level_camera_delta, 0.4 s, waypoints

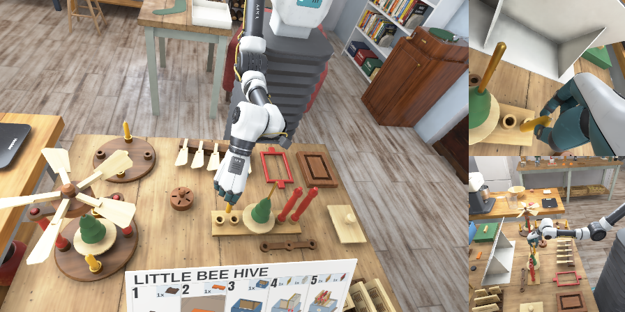R 92 581 367, 0 100 0, -22 0 -98, 5, tips 15 31 124, 16 57 126, 7 45 63, -10 43 56, -22 42 51. Base. Camera 714, 12 74 66, 99 -17 0

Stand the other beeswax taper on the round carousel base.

R350463566501533499495t501512497i501489496m500500500r500499500l501500500
